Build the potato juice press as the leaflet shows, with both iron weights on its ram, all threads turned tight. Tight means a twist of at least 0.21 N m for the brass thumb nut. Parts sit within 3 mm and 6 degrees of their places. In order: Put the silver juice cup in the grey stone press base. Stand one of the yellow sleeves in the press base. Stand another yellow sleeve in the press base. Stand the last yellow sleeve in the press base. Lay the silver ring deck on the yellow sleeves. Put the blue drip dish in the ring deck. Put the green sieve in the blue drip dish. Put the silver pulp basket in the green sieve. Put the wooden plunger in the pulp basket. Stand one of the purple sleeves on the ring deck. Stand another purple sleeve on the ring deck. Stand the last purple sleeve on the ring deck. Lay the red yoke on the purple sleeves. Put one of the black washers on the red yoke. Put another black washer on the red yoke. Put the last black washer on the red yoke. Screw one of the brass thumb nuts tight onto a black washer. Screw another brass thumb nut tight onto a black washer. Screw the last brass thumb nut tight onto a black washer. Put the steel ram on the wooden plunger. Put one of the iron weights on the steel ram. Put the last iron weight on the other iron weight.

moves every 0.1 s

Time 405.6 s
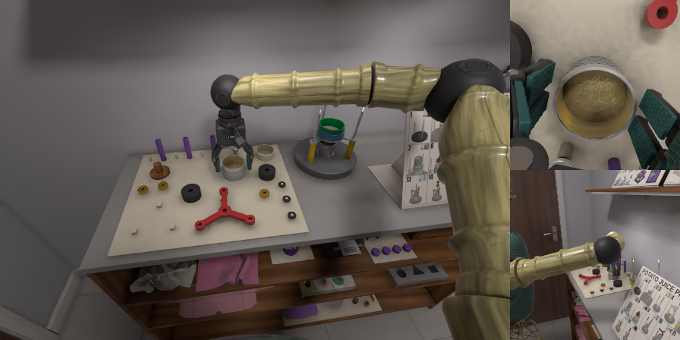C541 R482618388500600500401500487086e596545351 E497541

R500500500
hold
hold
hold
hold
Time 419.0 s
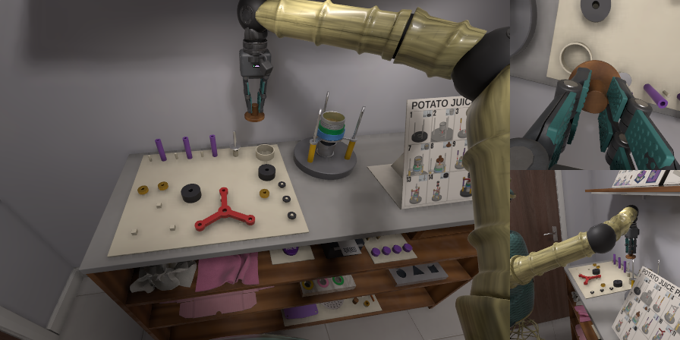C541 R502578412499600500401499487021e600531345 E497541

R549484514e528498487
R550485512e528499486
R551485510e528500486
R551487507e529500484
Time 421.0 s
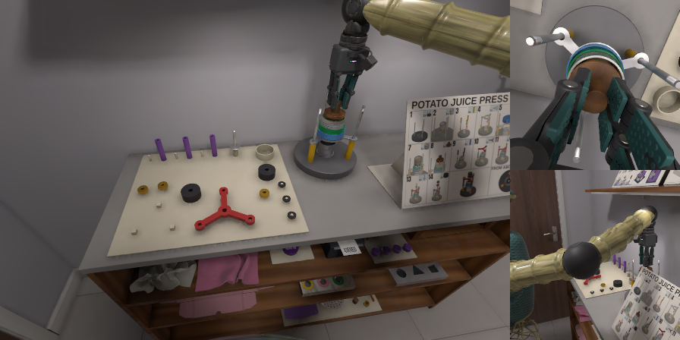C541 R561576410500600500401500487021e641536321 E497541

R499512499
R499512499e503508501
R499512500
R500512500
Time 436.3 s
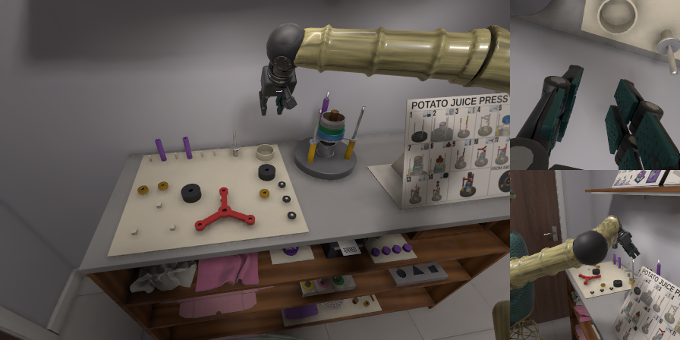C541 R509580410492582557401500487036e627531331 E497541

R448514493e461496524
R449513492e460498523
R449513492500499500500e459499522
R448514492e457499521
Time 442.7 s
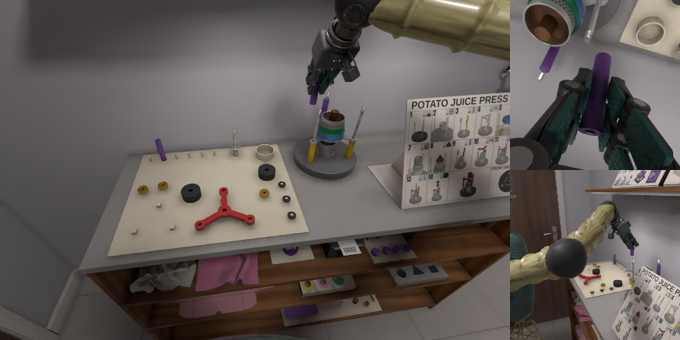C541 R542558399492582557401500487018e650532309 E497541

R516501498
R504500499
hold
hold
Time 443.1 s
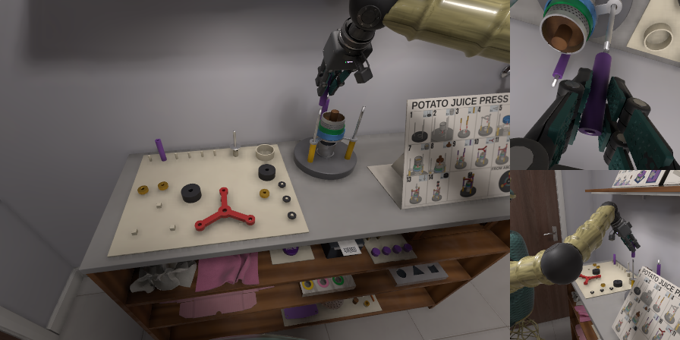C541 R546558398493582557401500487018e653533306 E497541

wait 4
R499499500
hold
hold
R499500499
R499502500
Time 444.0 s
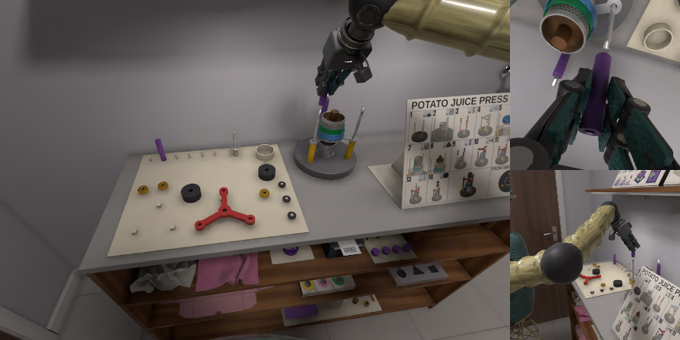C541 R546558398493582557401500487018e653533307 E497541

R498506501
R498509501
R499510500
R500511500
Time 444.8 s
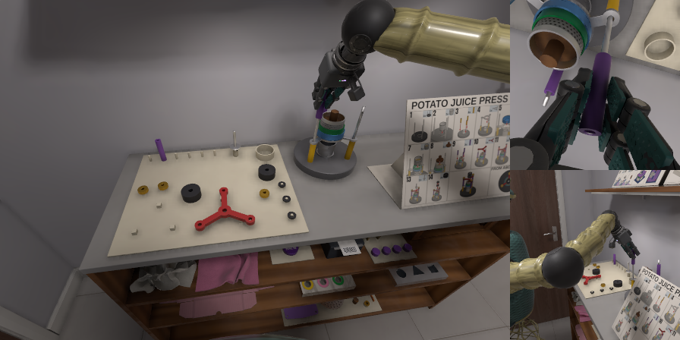C541 R546570398493582557401500487018e654537307 E497541

R500533500e504515502
R499532501
R499530501
R499525501
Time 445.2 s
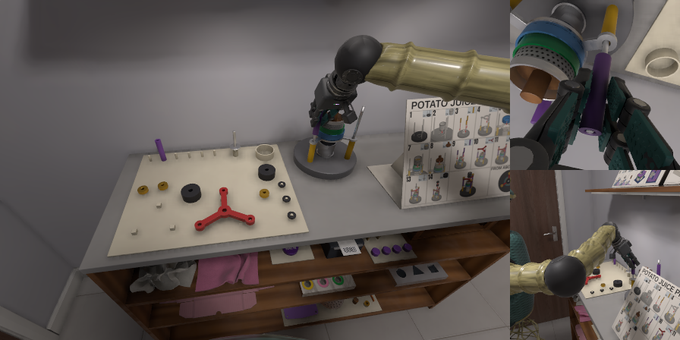C541 R546583398493582557401500487018e655542308 E497541

R499518501
R499511501
R499505501
hold
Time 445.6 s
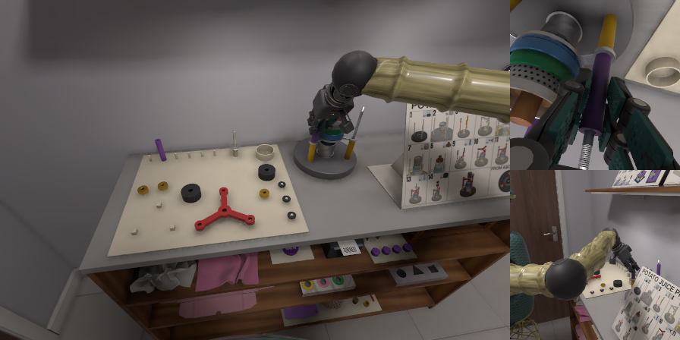C541 R546589398493582557401500487018e656544308 E497541

hold
R499500501500500500518
hold
hold
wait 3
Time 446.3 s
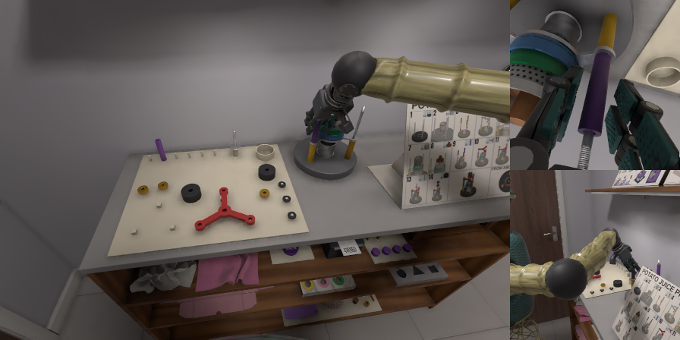C541 R546589398493582557401500487036e656544308 E497541

R500499499
hold
hold
hold
R501488492
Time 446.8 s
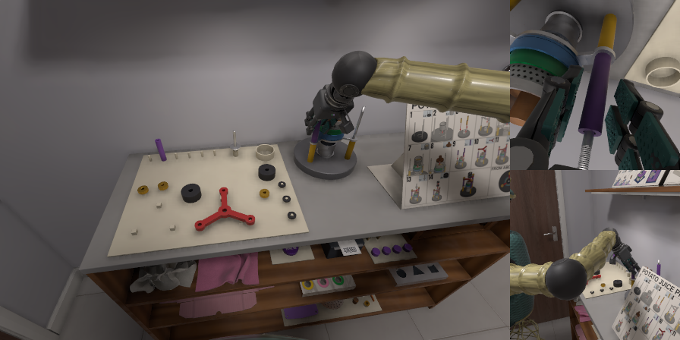C541 R546589398493582557401500487036e656544308 E497541

R502476484e505496491
R502469478
R501469479
R501469484500500500500
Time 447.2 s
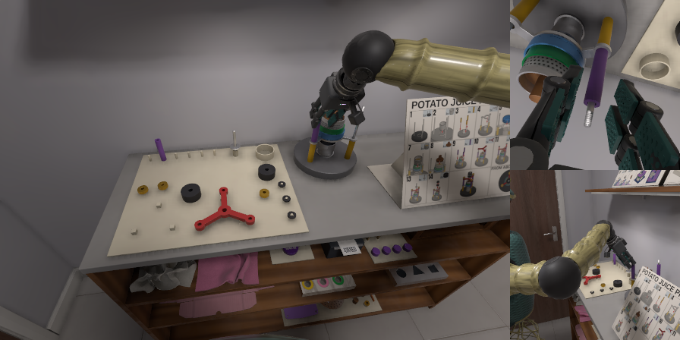C541 R547577390492582557401500487036e658540304 E497541

R499472490
R490481496e493490505
R479490501e486491515
R465500503e477488524
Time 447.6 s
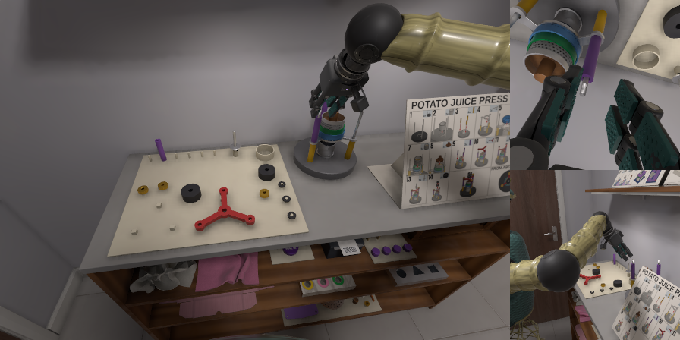C541 R543568388492582557401500487036e655536305 E497541

R455506503e470485530
R449509504e465486534
R448511504e462488534
R448513504500499500500e461490533
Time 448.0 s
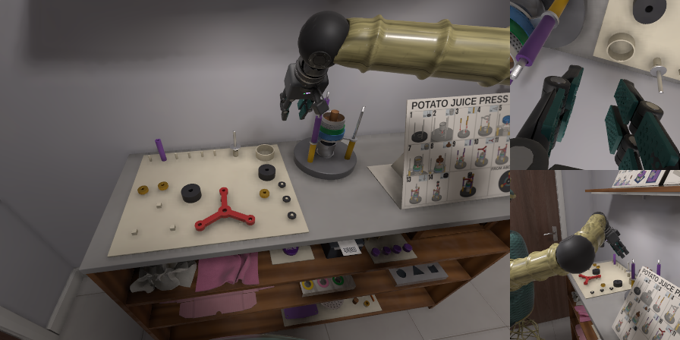C541 R522572390493582557401500487036e640530319 E497541

R448513504e460490531
R449513503e458492530
R449513503e456494529
R448512504e455497528
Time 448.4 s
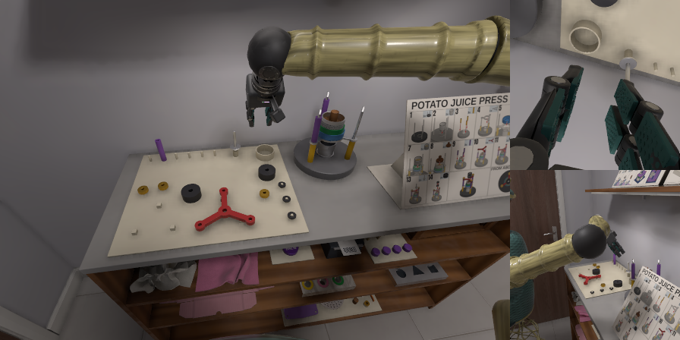C541 R503577391493582557401500487036e622526332 E497541

R448512504e454498526
R448512503e454498523
R449513503e453498521
R449513504e452501520
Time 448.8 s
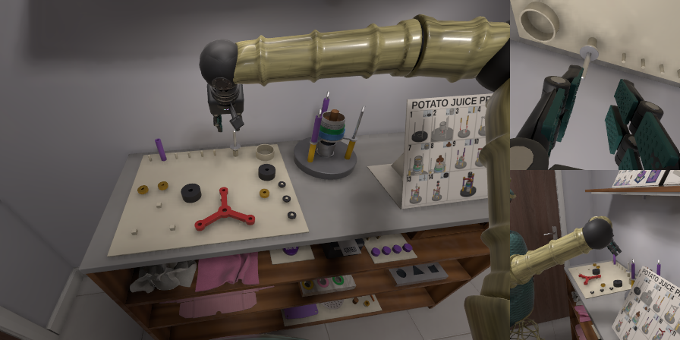C541 R478584393493582556401500487036e600525343 E497541

R449512504e452502518
R448512503e452504516
R448513503501499501500e451505514
R448513504e451506512
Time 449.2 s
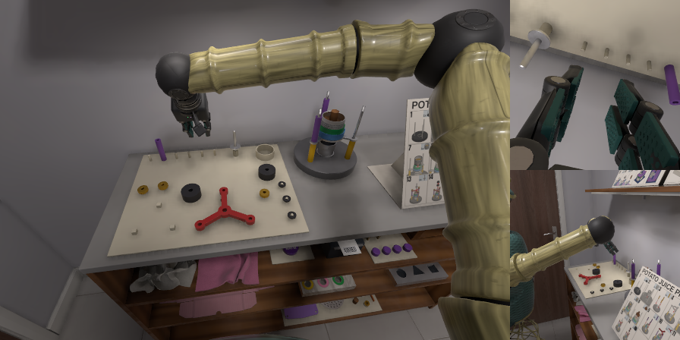C541 R455589394492582557401500486036e578527350 E497541

R449512504e451506510
R449512504500499500500e451509509
R449513504e451510507
R452517507e453513505
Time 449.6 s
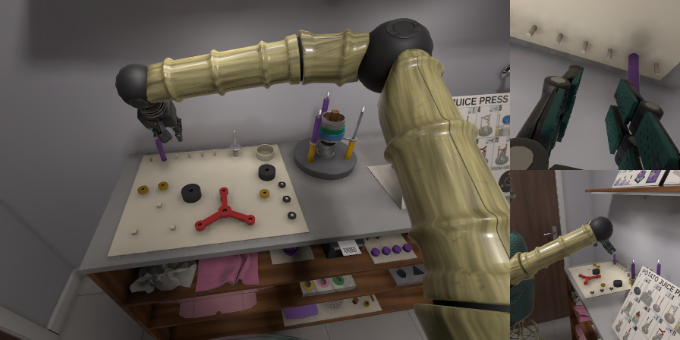C541 R433595396492582556401500486036e556530353 E497541

R456520509e457515504
R469521511e469517504
R483519511
R494512507
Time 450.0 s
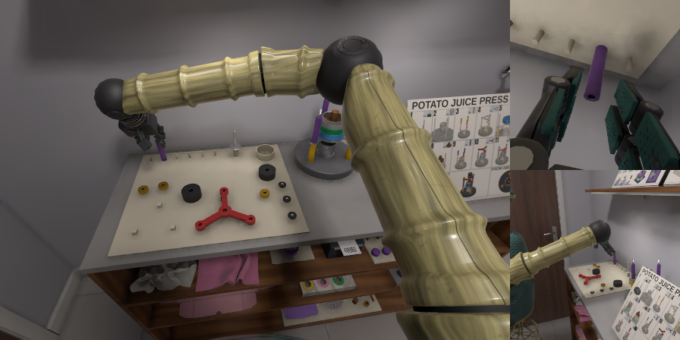C541 R419604400492582556401501486036e541537355 E497541

hold
hold
hold
hold
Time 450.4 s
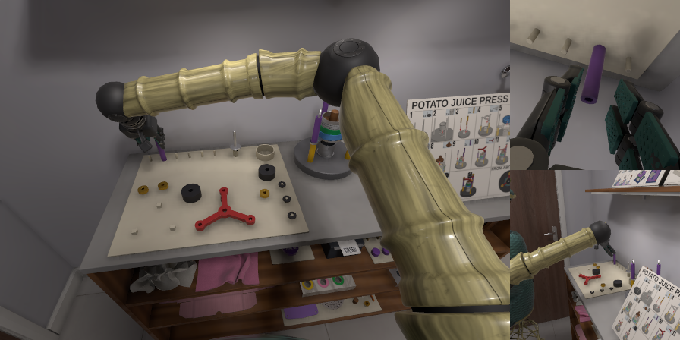C541 R418605401492582557401500485036e541537355 E497541

hold
hold
R501500501
hold
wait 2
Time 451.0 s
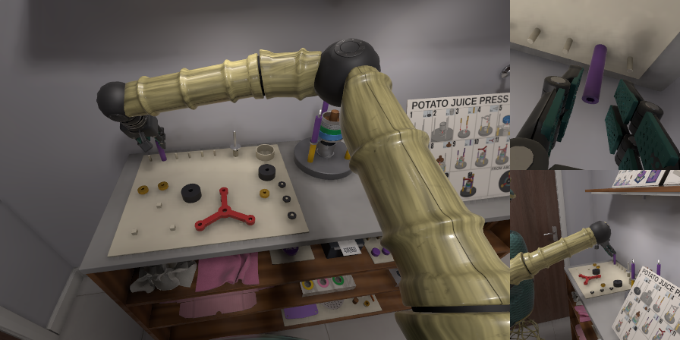C541 R419605401492582557401500485036e541537355 E497541

R500507504
R501514508
R501518510
R500518510e499514504
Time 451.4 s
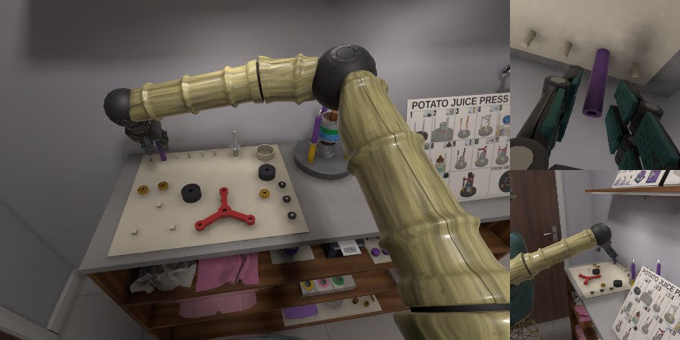C541 R419611404492582557401500485036e541540356 E497541

R499515509
R499512507
R499506503
R499502500
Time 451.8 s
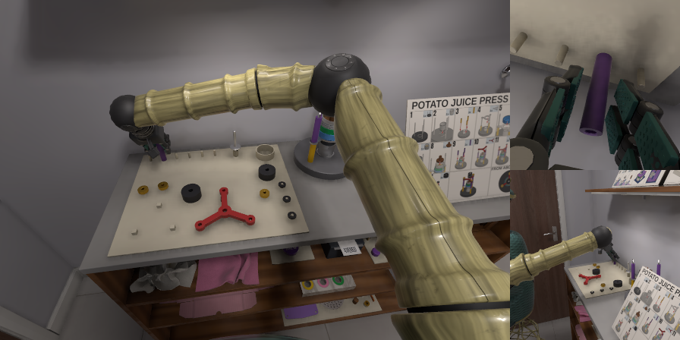C541 R419615407492582557401500485036e540544357 E497541

hold
R500500500500500500472
hold
hold
hold
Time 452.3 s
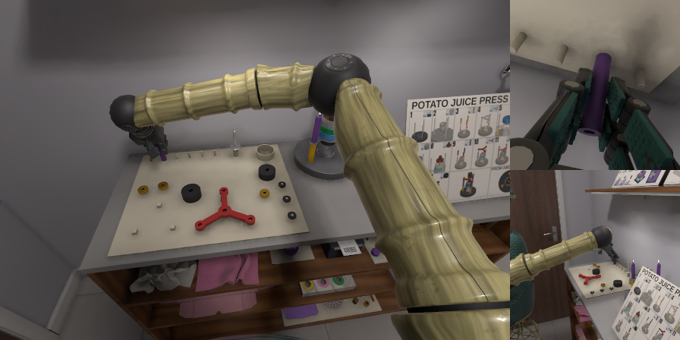C541 R419615407492582557401500485018e540544357 E497541

hold
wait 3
R500486500
R501471500e504488497
R507463499
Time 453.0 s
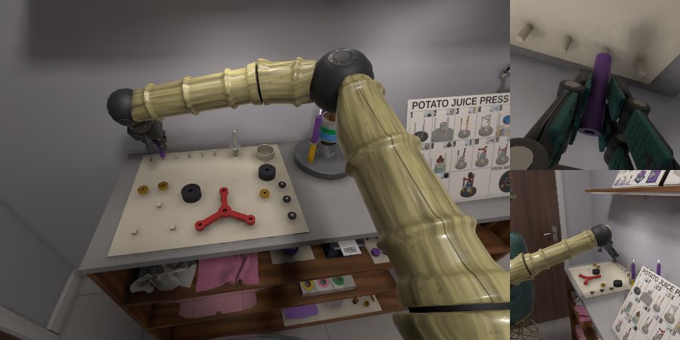C541 R419609407491582557401500485018e541541356 E497541

R516465499
R526467499e528481496
R535471499e536486497
R542477499e542487496
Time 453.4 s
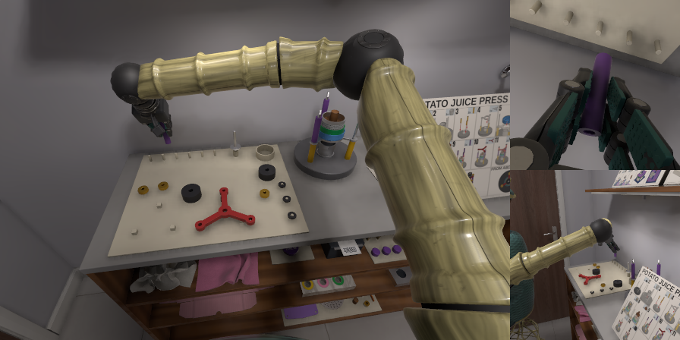C541 R429595407491582557401500485018e552533355 E497541

R546480499e545488494
R548481498e547489493
R550483498e548491491
R550483499e548491489
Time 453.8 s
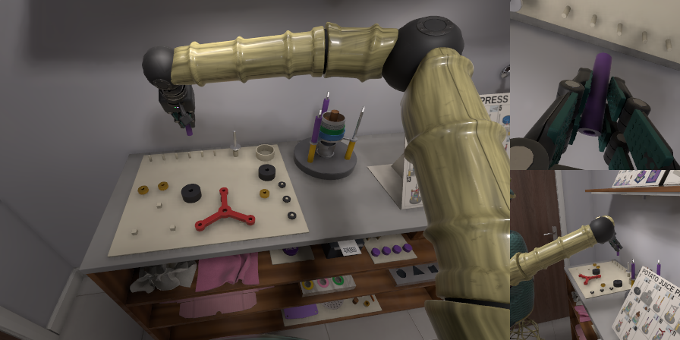C541 R450587406491582557401500485018e572528352 E497541

R550483499e548492487
R550483498e547494486
R550484498e547497485
R550483499500501500500e546497483
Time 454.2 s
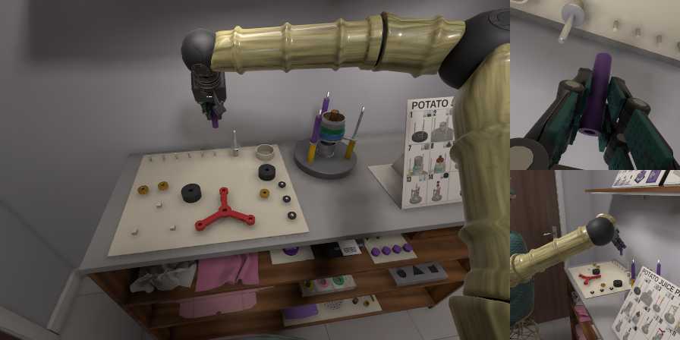C541 R471580405491582557401500485018e593526346 E497541

R550483499e545498481
R550483498e544500480
R550483498e543500478
R550484498e541501477
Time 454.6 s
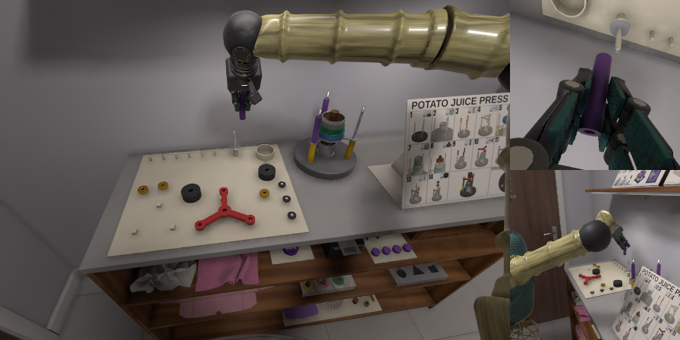C541 R493572405491581557401499486018e613525337 E497541

R550484498e540502476
R549483498e538503476
R550483499e536504475
R549484499e535506474
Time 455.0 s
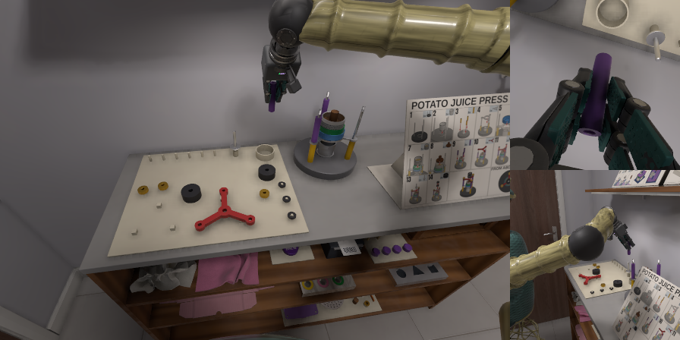C541 R515565404492582557401500486018e630527326 E497541

R549484498e534507473
R550485498e533508473
R551488498e532511473
R551491498500501500500e531512472
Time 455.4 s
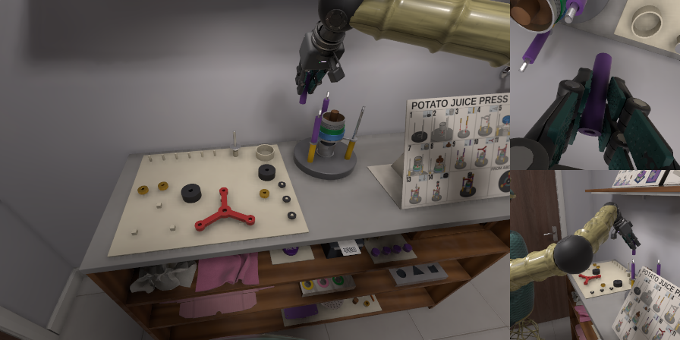C541 R537559404491582557401500486018e646531314 E497541

R551494498e529513472
R551496498e528516472
R552499498e526517472
R552501498e525517471
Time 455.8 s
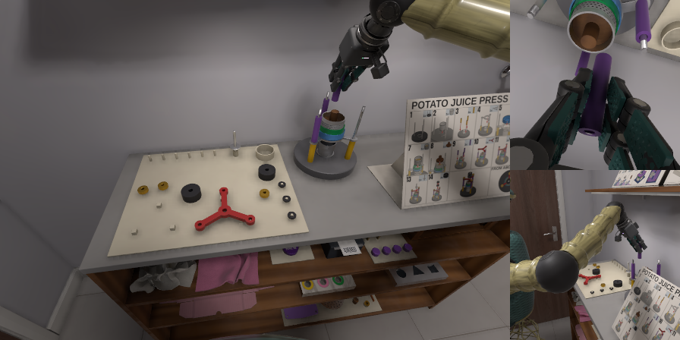C541 R559557403492582557401499487018e659538301 E497541

R549501498e522516473
R540501499e517514478
R529500499e511510485
R515500499
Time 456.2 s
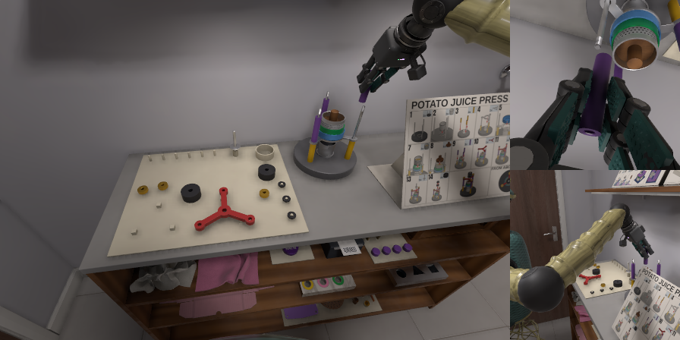C541 R577558402492582557401499487018e667544291 E497541

hold
R499500500
hold
hold
hold
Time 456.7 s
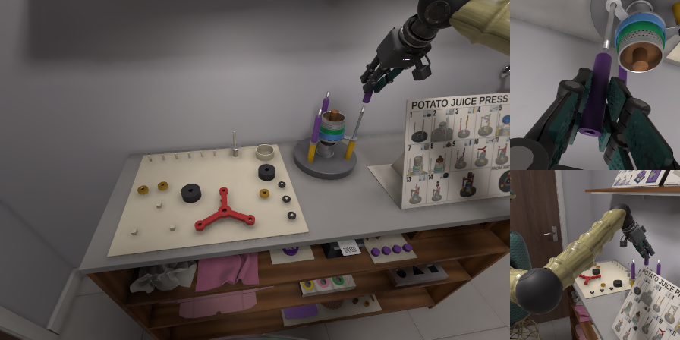C541 R578558402492582557401500487018e667545291 E497541

hold
R498499499
hold
hold
hold
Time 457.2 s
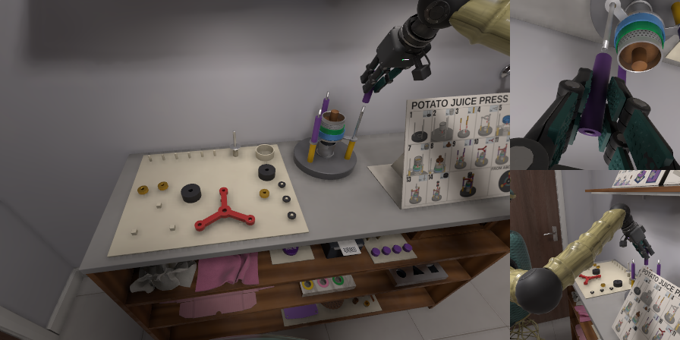C541 R578558402492582557401500487018e667545291 E497541

R499504500
R500508501
R500511501
R500511500
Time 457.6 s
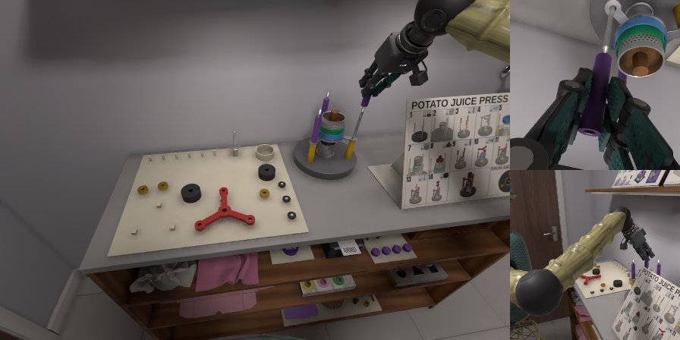C541 R578562403492582557401500487018e667545290 E497541

R499512499
R499514500
R499521500
R499528500
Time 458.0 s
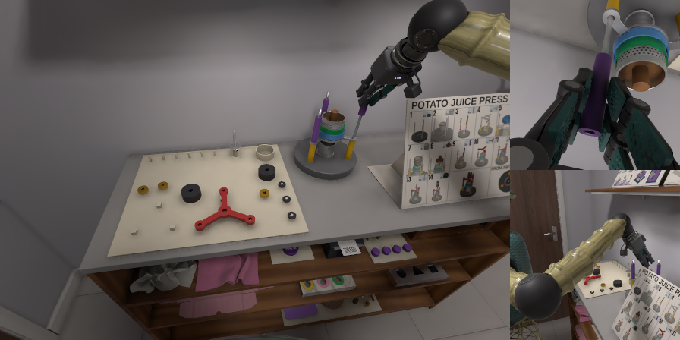C541 R578570403492582557401500487018e668548290 E497541

R499532500e503512499
R500533500e504513498
R500531500e503513499
R500528500
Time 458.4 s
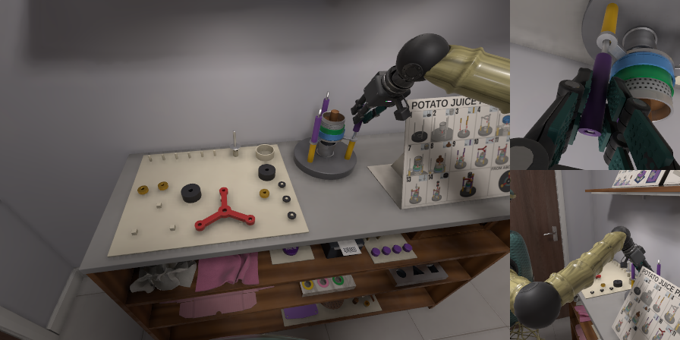C541 R578583403492582557401500487018e670553289 E497541

R499522500
R500515500
R500507500
hold
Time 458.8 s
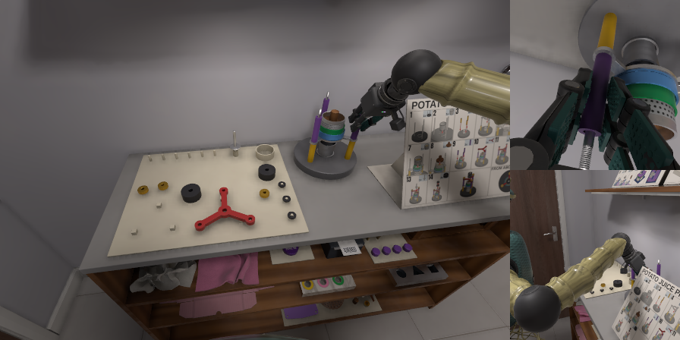C541 R578589403492582557401500487018e671555289 E497541

hold
hold
R500500500500500500518
hold
R499500500
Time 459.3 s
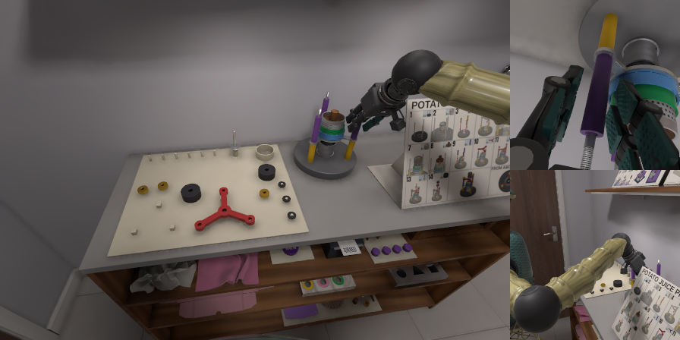C541 R578589403492582557401500487036e671555289 E497541

hold
hold
hold
R501488492
R501477484
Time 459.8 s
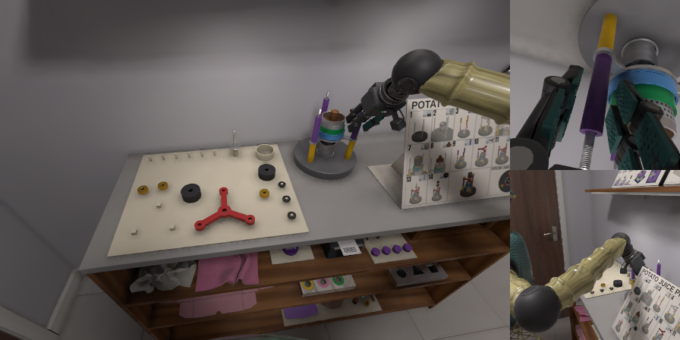C541 R578587401492582557401500487036e671555287 E497541

R502470479
R500473479499500499500
R493481481498498499500
R483490481496494499500
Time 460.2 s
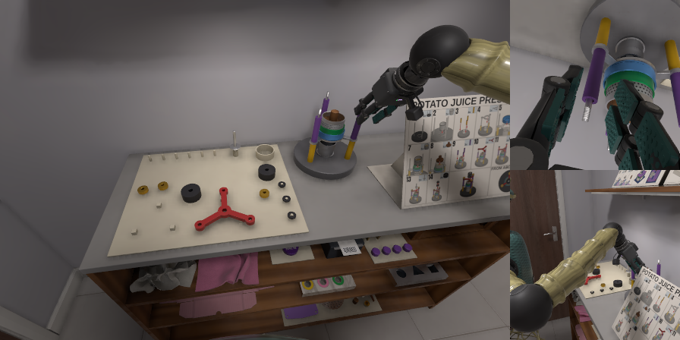C541 R578576393492582557401500486036e672552284 E497541

R471501478494490499500e495496509
R461508476493487499500e491494515
R456513476492486498500e489492519
R454514476491485497500e487491523
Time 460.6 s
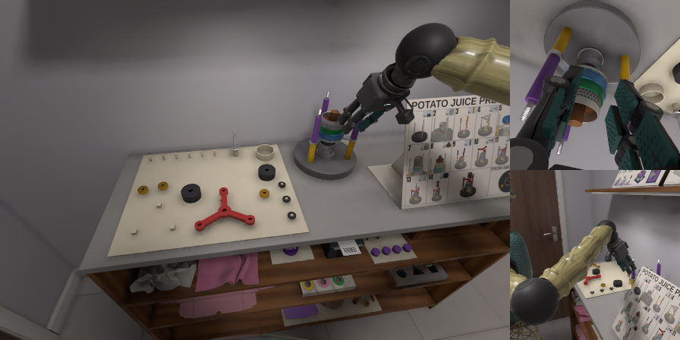C541 R563579383485587547405500469036e669549289 E497541

R454515476491485497500e483489526
R454515476492485497500e482488526
R454515475492484496500e479489529
R454515475492484496500e475489532
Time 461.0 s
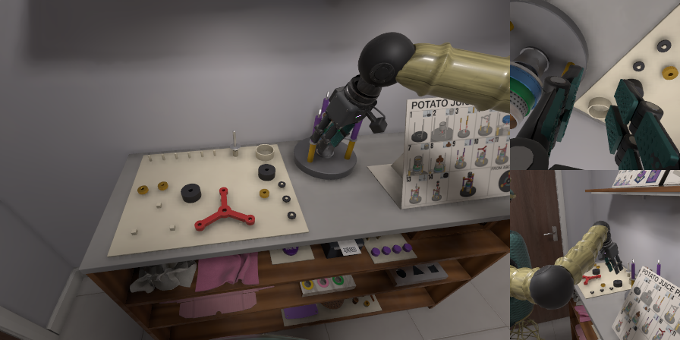C541 R544585372481593532414501448036e661544300 E497541

R454516476492485495500e473489534
R455515476493485495500e470488534
R455515475493485495500e468488534
R455515475493485495500e464489535
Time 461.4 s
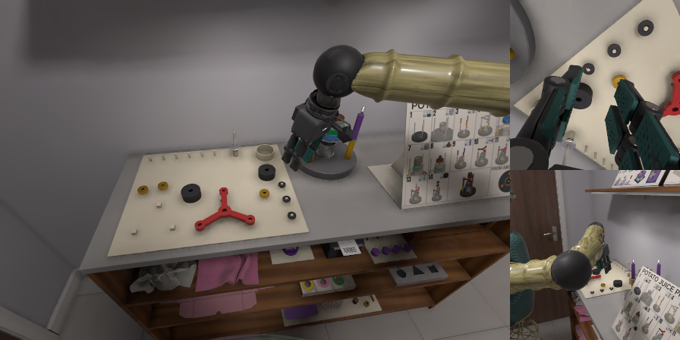C541 R524592361483597518428501430036e649539315 E497541

R455514476494485494500e460490536
R456514476494485494500e456490535
R455515476494485493500e453491536
R456516477495485493497e450491534
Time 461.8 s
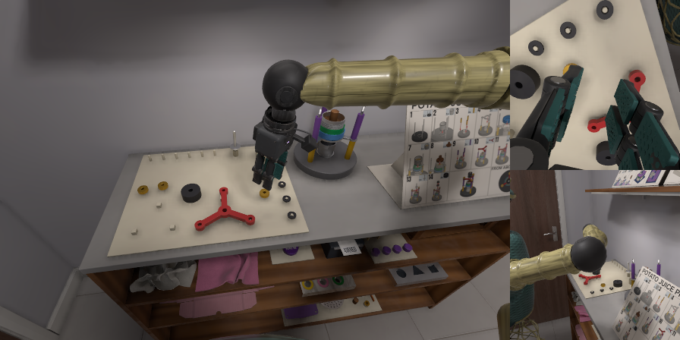C541 R505598351491599506445500416036e629535330 E497541

R458519477496486494500e450494531
R463522479497487494500e453500528
R474524485498491496500e465506522
R485523492498495498500e480508514
